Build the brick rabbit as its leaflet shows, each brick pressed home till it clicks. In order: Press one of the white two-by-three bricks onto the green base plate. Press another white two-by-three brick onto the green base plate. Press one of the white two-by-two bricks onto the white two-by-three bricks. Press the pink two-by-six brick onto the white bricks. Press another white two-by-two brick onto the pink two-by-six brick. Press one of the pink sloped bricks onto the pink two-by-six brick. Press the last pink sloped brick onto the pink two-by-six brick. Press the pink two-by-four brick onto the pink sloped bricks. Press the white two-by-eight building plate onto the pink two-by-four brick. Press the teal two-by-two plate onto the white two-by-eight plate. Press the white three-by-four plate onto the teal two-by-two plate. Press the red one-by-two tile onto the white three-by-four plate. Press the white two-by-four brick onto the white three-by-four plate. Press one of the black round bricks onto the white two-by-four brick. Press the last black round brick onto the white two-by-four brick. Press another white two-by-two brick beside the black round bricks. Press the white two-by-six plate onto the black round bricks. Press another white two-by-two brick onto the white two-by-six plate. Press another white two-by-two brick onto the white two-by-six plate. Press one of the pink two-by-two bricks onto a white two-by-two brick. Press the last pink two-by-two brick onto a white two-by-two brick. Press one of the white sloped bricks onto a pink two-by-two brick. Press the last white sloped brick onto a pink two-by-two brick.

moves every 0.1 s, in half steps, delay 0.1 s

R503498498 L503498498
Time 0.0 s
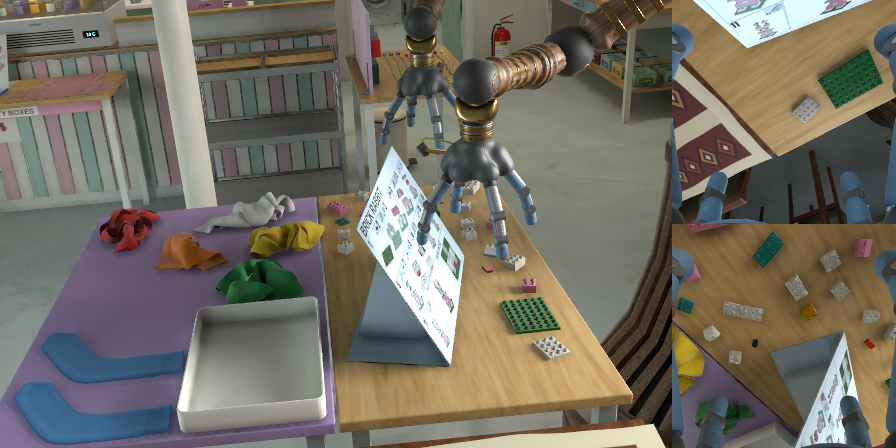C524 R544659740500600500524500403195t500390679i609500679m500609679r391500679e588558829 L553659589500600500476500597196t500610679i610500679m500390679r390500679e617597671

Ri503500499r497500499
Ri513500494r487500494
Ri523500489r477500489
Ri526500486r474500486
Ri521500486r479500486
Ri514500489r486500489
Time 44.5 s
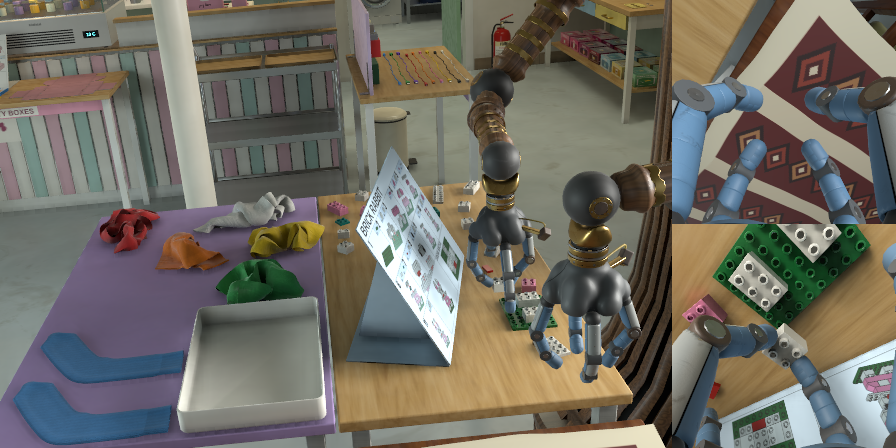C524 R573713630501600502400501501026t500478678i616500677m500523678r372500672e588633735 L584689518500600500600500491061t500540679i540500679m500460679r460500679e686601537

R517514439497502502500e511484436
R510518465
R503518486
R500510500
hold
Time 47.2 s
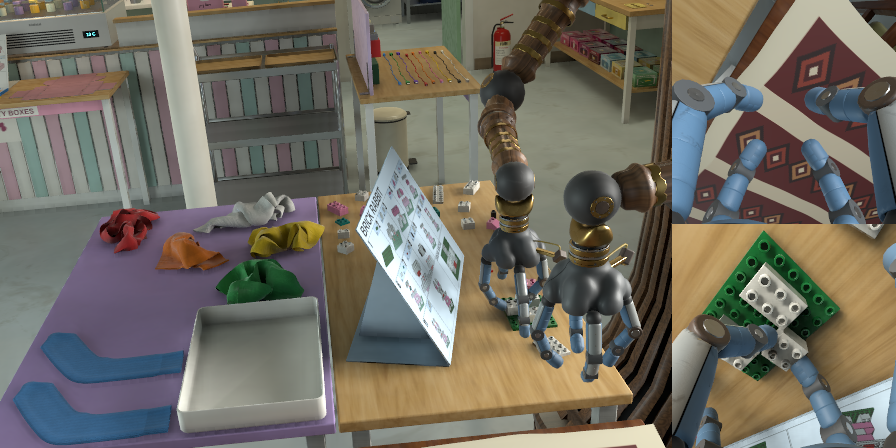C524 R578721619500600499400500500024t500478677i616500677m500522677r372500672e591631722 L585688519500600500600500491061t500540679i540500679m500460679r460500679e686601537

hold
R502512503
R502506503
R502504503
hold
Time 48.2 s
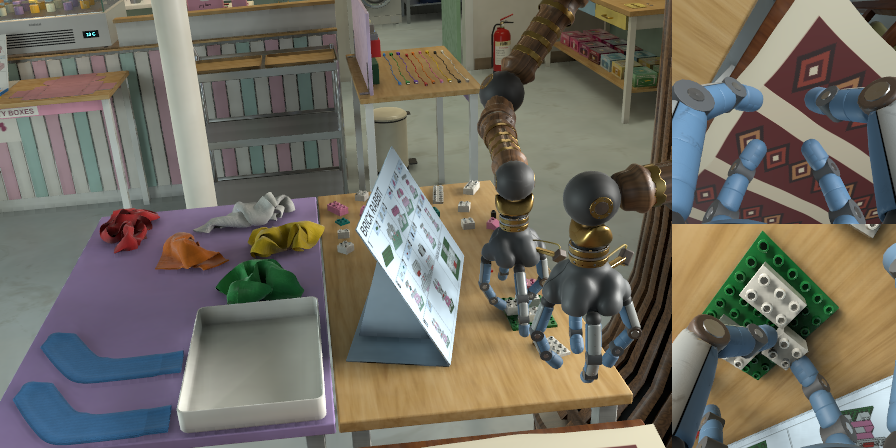C524 R577720619500600499400500501025t500478677i616500677m500523677r376500674e591632723 L584689518500600500600500491061t500540679i540500679m500460679r460500679e686601537

R502500503500502500500
R502502503
R501502502
R499502503
R501502502
R503502501
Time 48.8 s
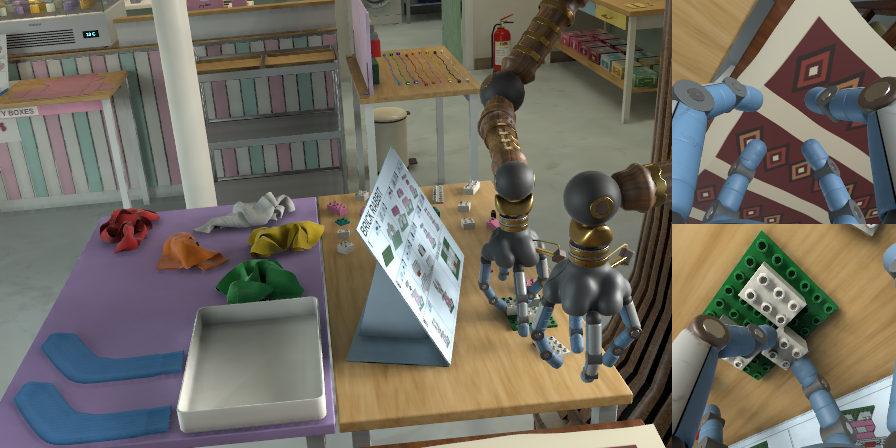C524 R577720619500600499400500502025t500478677i616500677m500523677r376500674e591632723 L584688518500600500600500491061t500540679i540500679m500460679r460500679e686601537

hold
R504502502t500521488m500468480
R503502505
hold
R502502503
R501504502
R501508502e496494491
R502512503e499494491
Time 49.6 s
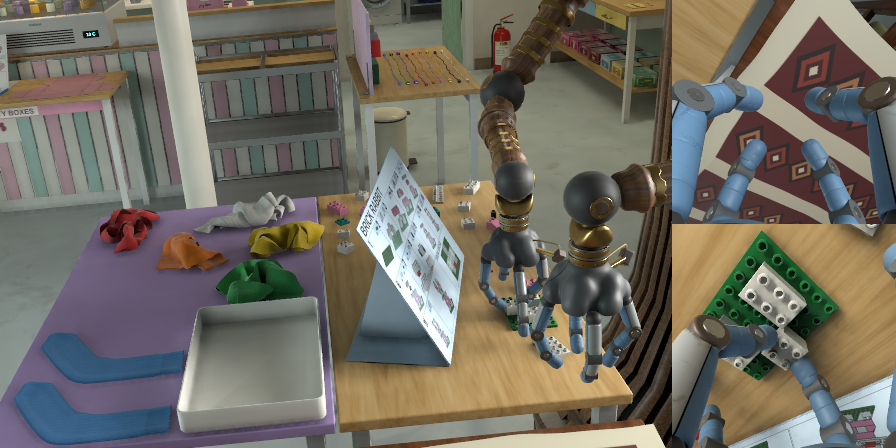C524 R577720619500600499400500502025t500478677i616500677m500523677r376500674e591632723 L584688518500600500600500491061t500540679i540500679m500460679r460500679e686601537

R502516503e503498491
R501518502
R502520503
R502522503
R502524503
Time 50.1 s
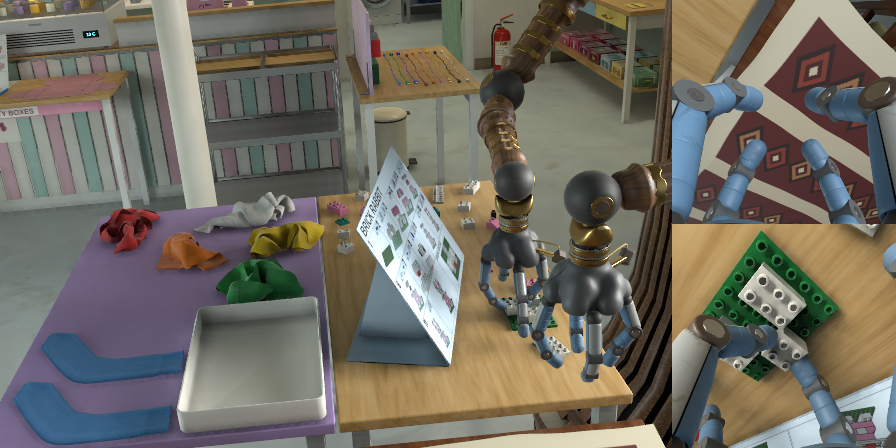C524 R577721619500600498400500502024t500478677i616500677m500523677r376500674e591631722 L585688519500600500600500491061t500540679i540500679m500460679r460500679e686601537

R502522503
R502514503
R502508503
R502508503
hold
hold
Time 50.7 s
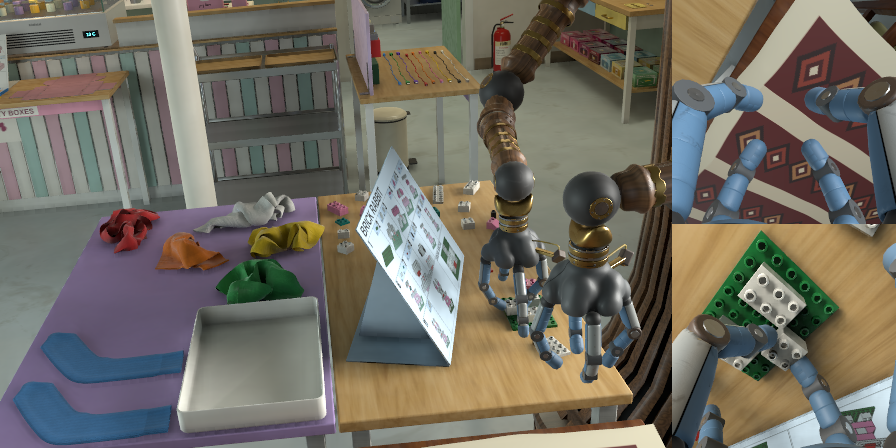C524 R577721619501600499400501502025t500478677i616500677m500522677r376500674e591631722 L584689518500600500600500491061t500540679i540500679m500460679r460500679e686601537

R501500502t500518490i499500501m500473484
R500494500t500516492m500476487
R500490500498500501500t500515492m500478488
R503488501t500514492m501480489
Rt500513493m501481490
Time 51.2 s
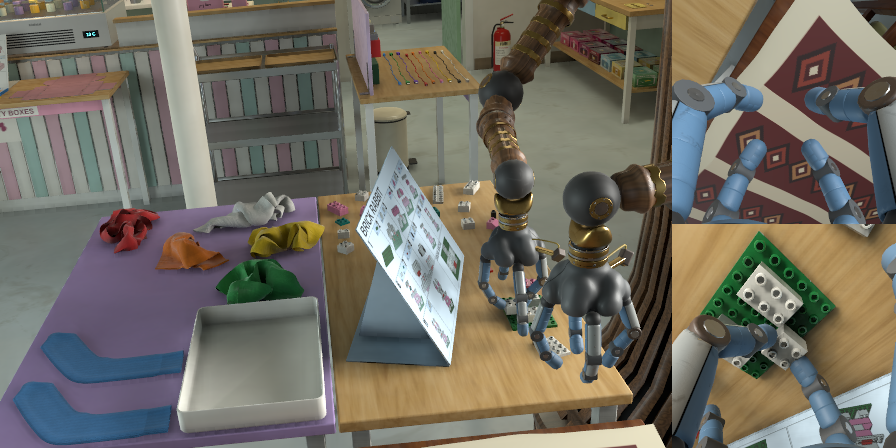C524 R577719619500600498400500502026t500478678i615500677m499523677r376500674e591631723 L584689518500600500600500491061t500540679i540500679m500460679r460500679e686601537

hold
R502498503t500512494m500482491
hold
Rt500514492i501500499m500479488r494500496
R499498503t500521487i502500499m500470481
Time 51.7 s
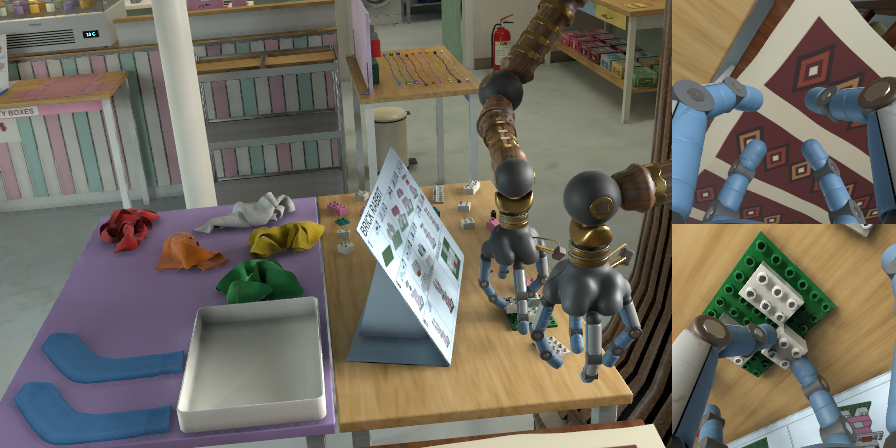C524 R577719619500600498400500502026t500477678i615500677m500523678r376500674e591631723 L584688518500600500600500491061t500540679i540500679m500460679r460500679e686601537

R498498504t500522487i501500499m500468480
R499502506500498500500t500522487
R502504506r496500497
R505504504
R506504501
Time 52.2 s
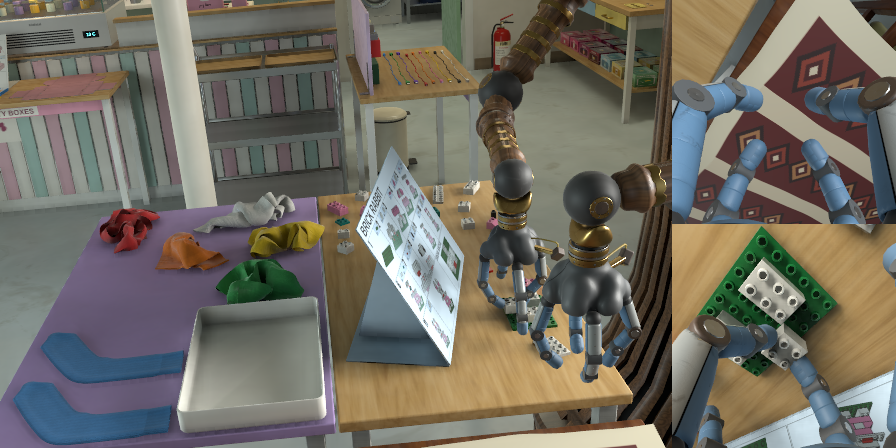C524 R577719620500600498400500501025t500478678i616500676m499523678r375500674e591632724 L584688518500600500600500491061t500540679i540500679m500460679r460500679e686601537

R506504501
R506502501
R505500504
R503500505
R501500504
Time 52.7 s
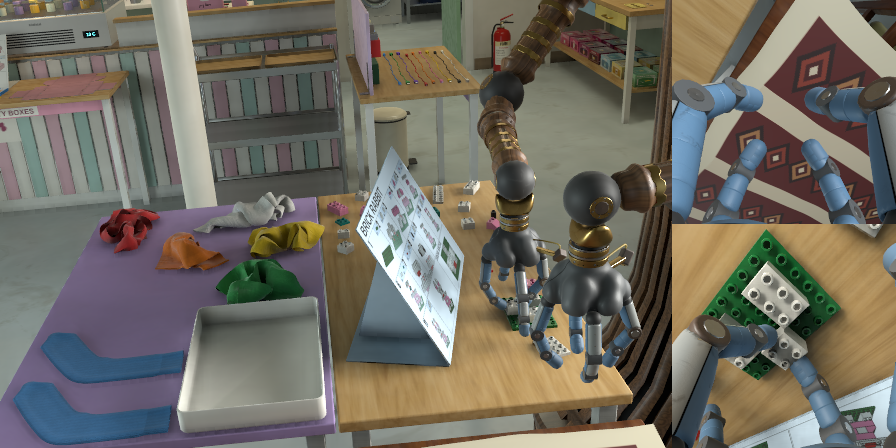C524 R578720620500600498400500501025t500478678i616500676m499523678r377500675e591632723 L584688518500600500600500491061t500540679i540500679m500460679r460500679e686601537

R501502502
R501506502
R501508502
R501512502
R499514503
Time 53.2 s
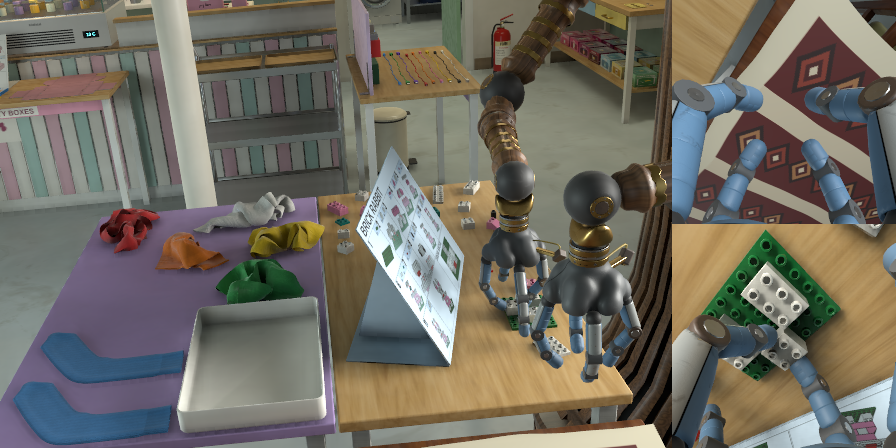C524 R578721620500600498400500501025t500478678i616500676m499522677r377500675e591632723 L585688518500600500600500491061t500540679i540500679m500460679r460500679e686601537

R499514503
R501514502
hold
hold
R499506503
R499500503
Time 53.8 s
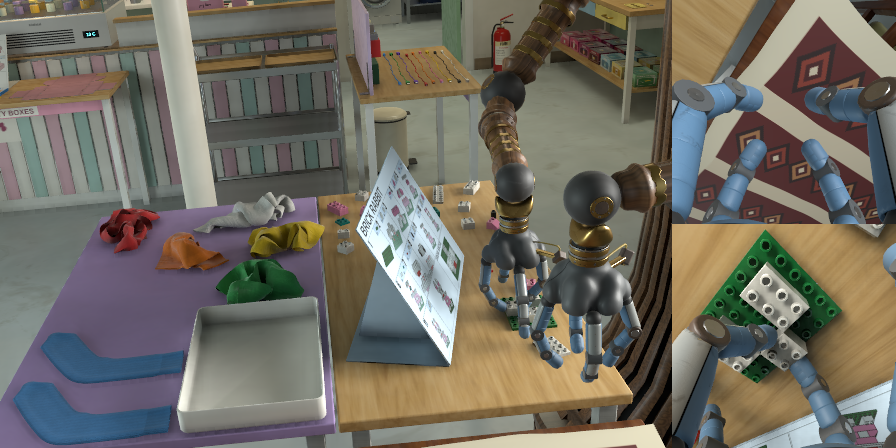C524 R578721620500600498400500501025t500478678i616500676m499522677r377500675e592632723 L584688518500600500600500491061t500540679i540500679m500460679r460500679e686601537

R501500502
R502500503
R502500503500500500500
hold
Rt500517491m500475486r495500497
Rt500506497m500491496r498500499
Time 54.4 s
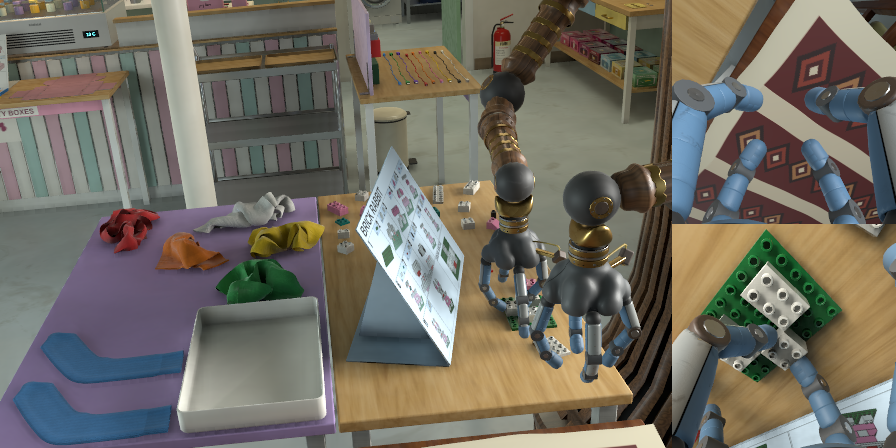C524 R578721620500600498400500501025t500478678i616500676m499523678r377500675e592632723 L584688518500600500600500491061t500540679i540500679m500460679r460500679e686601537

R501498502t500499500m500501500r499500500
Rt500499500r501500501
R502496503t500499500m500501500e494492494
R502482506t500498499m500502499
R500464512500498500500t500494500i510500495m500506500r493500495
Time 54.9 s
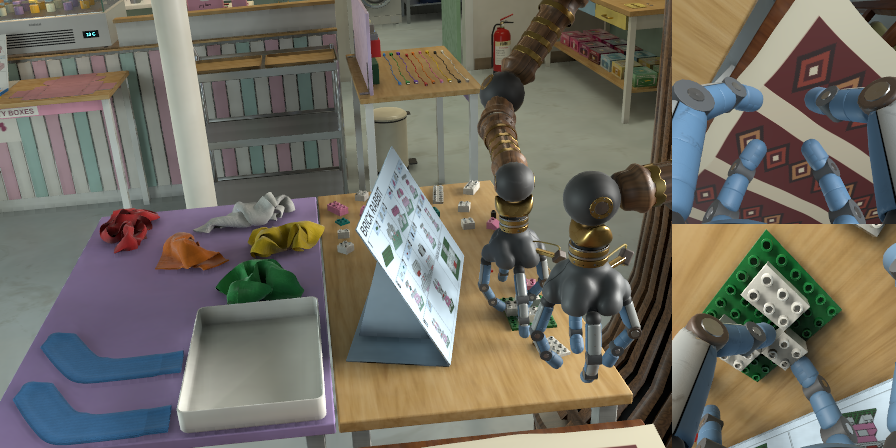C524 R578721620500600498400500501030t500476678i616500676m499525678r377500675e591632723 L584688518500600500600500491061t500540679i540500679m500460679r460500679e686601537

R500452533500492500500t500487500i520500489m501513500r484500489
R499452560500486500500t500486501i520500488m501514501r486500490
R499466587500480500500i515500490r482500486e485512579
R498480604502476499500i511500492e489512593
R497486612502476499500i508500494r490500492e497512598
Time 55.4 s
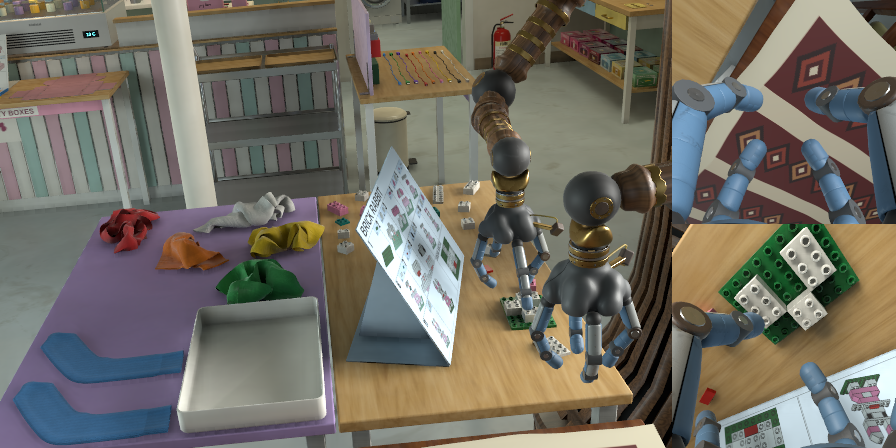C524 R577710632500600498400500491058t500461679i636500665m500539678r368500669e588634738 L584689518500600500600500491061t500540679i540500679m500460679r460500679e686601537

R497490612502476499500i506500495e500508598
R497492612503476498500r495500496e500502595
R494490611503478498500r495500496e500496595
R492490613504478499500r495500496e500488595
R492492613504476499500r495500496e500482595
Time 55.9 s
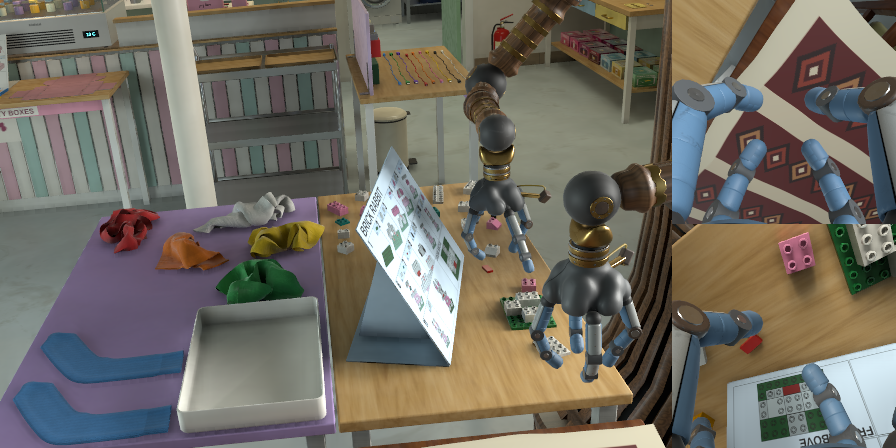C524 R576707659500600497404500470061t500459679i645500658m500540679r362500664e589636768 L584688518500600500600500491061t500540679i540500679m500460679r460500679e686601537

R488494613503476498500r495500495e500476595
R485494612502478499500e502470594
R482494612502478499500r496500496e504462593
R480496611503476498500r497500497e503456589
R476498609503476498500r497500497e505454585
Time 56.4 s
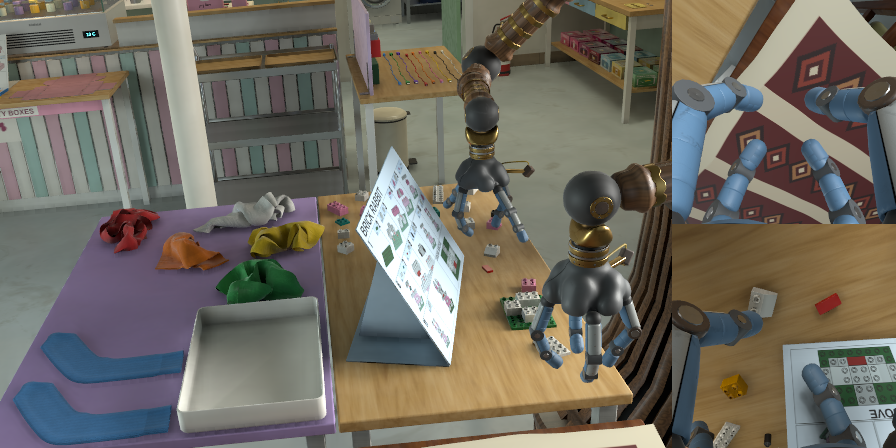C524 R572705692500600498414499448061t500459679i646500658m500540679r358500661e591629796 L584688518500600500600500491061t500540679i540500679m500460679r460500679e686601537

R474498610502478499500e507450584
R470498608502478499500r497500497
R469500606502476499500r497500497
R465502604500476500500r497500497
R461504604501478502500r497500497
